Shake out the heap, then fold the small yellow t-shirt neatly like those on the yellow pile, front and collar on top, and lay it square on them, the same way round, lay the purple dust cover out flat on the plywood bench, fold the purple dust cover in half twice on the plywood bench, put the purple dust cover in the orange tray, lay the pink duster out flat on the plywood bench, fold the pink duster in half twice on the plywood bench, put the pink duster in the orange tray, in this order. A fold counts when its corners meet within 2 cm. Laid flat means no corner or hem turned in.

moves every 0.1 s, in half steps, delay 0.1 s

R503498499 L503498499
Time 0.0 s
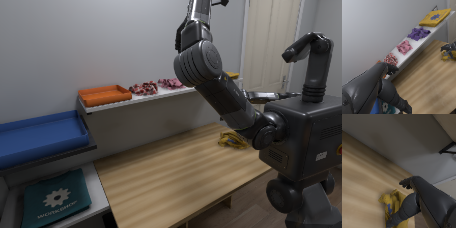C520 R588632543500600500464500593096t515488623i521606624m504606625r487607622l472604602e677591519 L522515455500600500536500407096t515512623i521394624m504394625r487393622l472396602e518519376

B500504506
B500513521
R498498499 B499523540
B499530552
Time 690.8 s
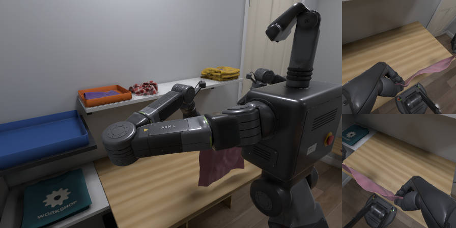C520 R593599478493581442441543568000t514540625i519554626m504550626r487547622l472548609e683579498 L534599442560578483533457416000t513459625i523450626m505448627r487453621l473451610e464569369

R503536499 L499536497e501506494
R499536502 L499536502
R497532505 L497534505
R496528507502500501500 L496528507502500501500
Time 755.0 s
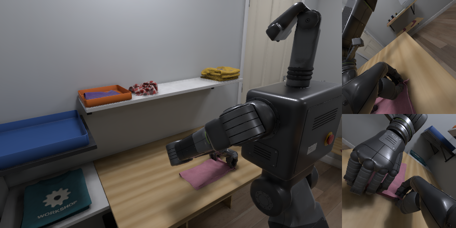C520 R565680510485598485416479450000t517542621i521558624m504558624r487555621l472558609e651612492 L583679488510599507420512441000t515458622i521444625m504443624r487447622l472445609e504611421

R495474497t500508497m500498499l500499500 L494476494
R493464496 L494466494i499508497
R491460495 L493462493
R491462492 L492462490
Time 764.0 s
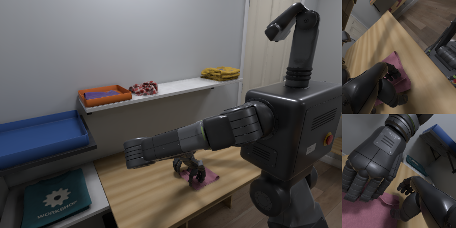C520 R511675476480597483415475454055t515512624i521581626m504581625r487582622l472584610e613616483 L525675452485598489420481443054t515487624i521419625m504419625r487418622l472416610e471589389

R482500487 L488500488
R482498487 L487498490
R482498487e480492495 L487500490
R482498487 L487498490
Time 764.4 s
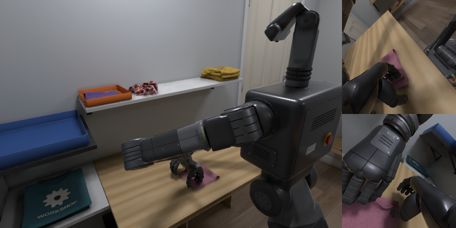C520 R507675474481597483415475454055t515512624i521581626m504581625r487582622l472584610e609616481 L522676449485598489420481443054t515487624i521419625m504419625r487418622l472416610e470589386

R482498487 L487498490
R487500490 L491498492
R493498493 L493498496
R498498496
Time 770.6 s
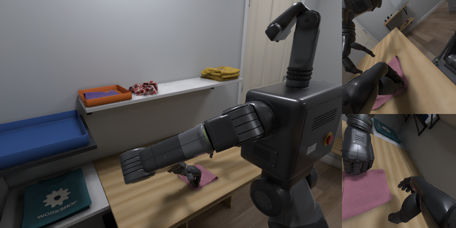C520 R541661493493600501402493519078t515500624i521593626m504593625r487594622l473592608e647613493 L524679450507600507417509445000t514455625i521449626m503450625r487453621l472451609e471593376

L501498498t502490496i499506498m501500499r500496501l499497500
L500496496t502506499i499497499m500491500r500489501l499492500
L499494497t501515500i499494498m500490500r500485500l500487500
L498494496t501515500i499489499m500491500l500488500
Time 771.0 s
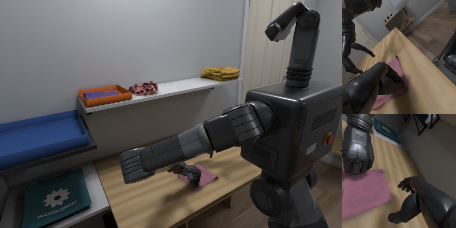C520 R541661493493600501402493519078t515500624i521593626m504593625r487594622l473592608e647613493 L524678450507600506417509445000t514454624i522447626m504448625r487449622l472448609e471592376

L497492498i499489500m500493500r500493500l500492500
L498488496i499493501l501495500
L497482498
L498476496
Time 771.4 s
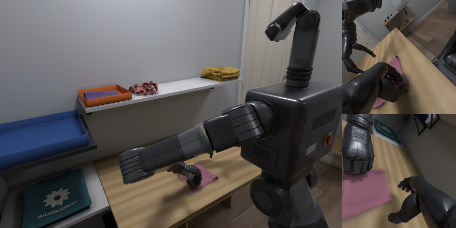C520 R541661493493600501402493519078t515500624i521593626m504593625r487594622l473592608e647613493 L523677449507600506417509445017t515469624i521437625m504438625r487437622l472436609e470592375

L499472497
L501472498
L500480500
hold
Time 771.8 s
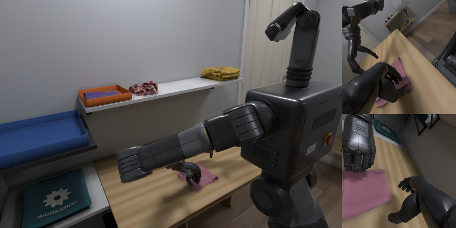C520 R541661493493600501402493519078t515500624i521593626m504593625r487594622l473592608e647613493 L523672449507600507417509445018t515469624i521436625m504437625r487437622l473434609e469589374

hold
hold
R500498496500506500500t500505500i500496500m500495500r500495500l499498501 L493490493501494498500t500506500i500495500m500494500r500493500l500494500
R498498492501512498500 L480482488502486497500t500511500i500490500m500489500r501490500l500489500
R494498487501518498500t500505500i500496500m500495500r500495500 L465472481503478495500r500490500
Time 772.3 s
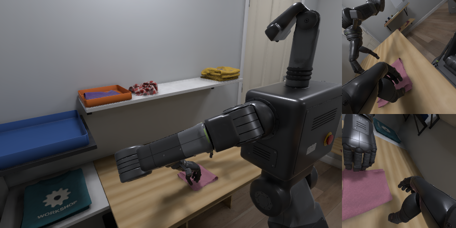C520 R541661493493600501402493520076t515501624i521592626m504592625r487593622l473592608e646613492 L522671448507600507418510444020t515470624i521435625m504436625r487435622l473433609e469588372

R493500484499522497500i500499500m500499500l500499500 L457468478504472493500r500494500
R491502480498524499500t501508500i500496500m500498500 L455468477504470493500t500503500
R490502482500524500500t500502500i500499500m500499500 L458472481504470493500i500498500m500499500r500498500l500499500
R489504479501526498500t500507500i500496500m500497500 L459478482506470494500t500507500i500493500m500493500r500493500l500494500
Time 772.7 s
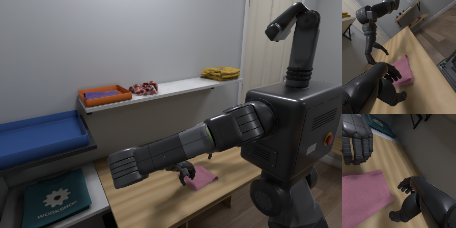C520 R539661490495600502406494534066t515507624i521588626m504588625r487588622l472589609e643617489 L513665445510599511430515431039t515480624i521426625m504426625r487425622l473423609e468583361

R486506480499526497500t500497500i500501500m500501500 L458482484509470494500t500512500i500488500m500488500r500488500l500488500
R484508476498528499500m500501500 L458484484511470493500t500512500i500489500m500489500l500491500
R483510473498528499500 L460486485511472493500
R483512471500528500500 L461488488510472495500t500503500l500498500
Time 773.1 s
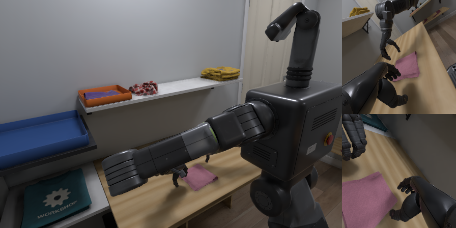C520 R536663486496600502414495551064t515508624i521587626m504587625r487588622l472590609e637623483 L505661441512598519447522418060t515490624i521416626m504416625r487415622l472412610e469579350

R482514472500528500500 L464488490510472495500
R482516475497530501500 L470490496512472496500r500499500
R483518478497528501500 L477494500513470494500
R485518482500524500500 L482498506512472496500
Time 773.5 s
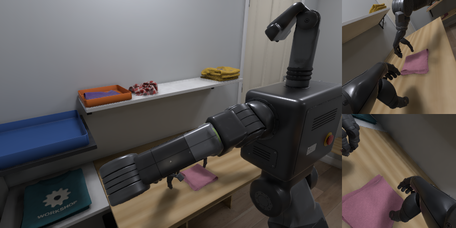C520 R532666480496600502427496568066t515507624i521588626m504587625r487588622l472590609e630628475 L497659440511595529465531412065t515493624i521413626m504414625r487413622l472411609e472577342

R489520484500520500500e472508476 L488500509513476498500
R489522487500518500500 L490500513514476499500
R490524489500518500500 L491500511515474498500
R493522489498516499500 L491500511513476498500
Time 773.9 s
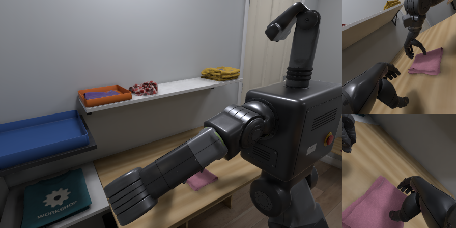C520 R529670476497600502438496579066t515507624i521588626m504587625r487588622l472590609e624630469 L493659441507592539482540410065t515493624i521413626m504414625r487413622l472411609e477584336

R495518492500512500500 L495498509510482499500
R498510496500506500500 L498498508505490499500
R500504500 L500498504503496499500
hold
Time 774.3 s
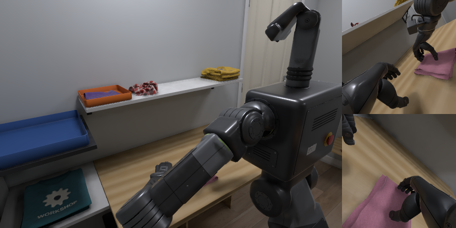C520 R527674474497600502445497584066t515507624i521588626m504587625r487588622l472590609e621632465 L491659443503589546495547412065t515493624i521413626m504414625r487413622l472411609e483593331

hold
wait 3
L501500503
R501500503
hold
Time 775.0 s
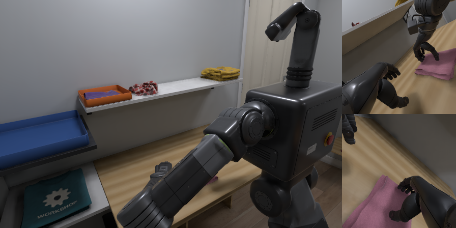C520 R527674474497600502445497584066t515507624i521588626m504587625r487588622l472590609e621632465 L491659443503588547495547412065t515493624i521413626m504414625r487413622l472411609e483593331

hold
hold
R500500500
R500508500
R502514501
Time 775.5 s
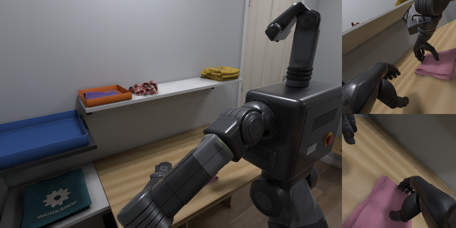C520 R527675475497600502445497584066t515507624i521588626m504587625r487588622l472590609e621632465 L491659444503588547495547412065t515493624i521413626m504414625r487413622l472411609e483593331

R503518502
R502518501
R502516501
R502512501
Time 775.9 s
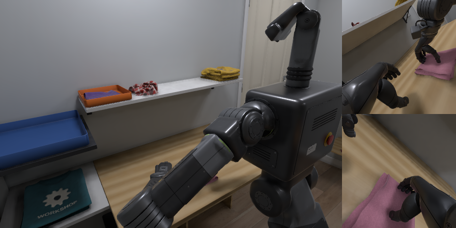C520 R527679475497600502445497584066t515507624i521588626m504587625r487588622l472590609e621632464 L491659444503588547495547412065t515493624i521413626m504414625r487413622l472411609e483593331

R502508501
hold
R503506499
R503504499
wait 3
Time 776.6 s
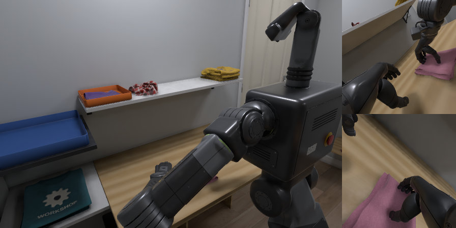C520 R527679475497600501445497584066t515506624i521588626m504588625r487588622l472590609e621632464 L491659443503588547495547412065t515493624i521413626m504414625r487413622l472411609e483593331

hold
R503504502500500500500
R503502502498500499500
Rt501499500
R502504501
hold
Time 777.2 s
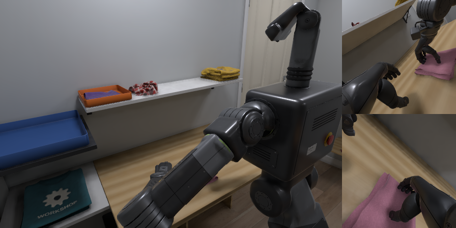C520 R527679475498600501445498584067t515506624i521588626m504587625r487588622l472590609e621632464 L491659443503588547495547412065t515493624i521413626m504414625r487413622l472411609e483593331

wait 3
B499500500
B498500500
B497500500
B496500500
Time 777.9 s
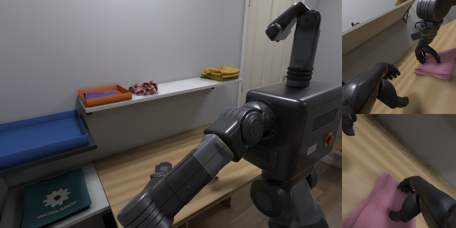C520 R527679475498600501445498584066t515506624i521588626m504588625r487588622l472590609e621632463 L491659443503588547495547412065t515493624i521413626m504414625r487413622l472411609e483593331

Rm500499500 B496500500
B495500500
B494500500
Rt501499501 B494500500
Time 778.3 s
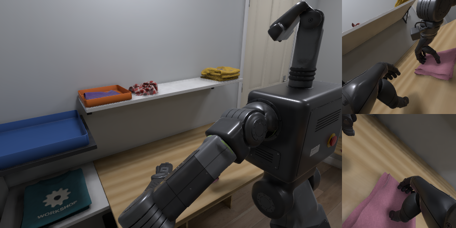C520 R528679473498600501445498584066t515507624i521588626m504588625r487588622l472590609e622632462 L492659442503588547495547412065t515493624i521413626m504414625r487413622l472411609e484593329

B493500500
Rt500498501 B492500500
Rt500497500m500499500 B492500500
Rt500501500i500499500r500495500l500495500 B492500500
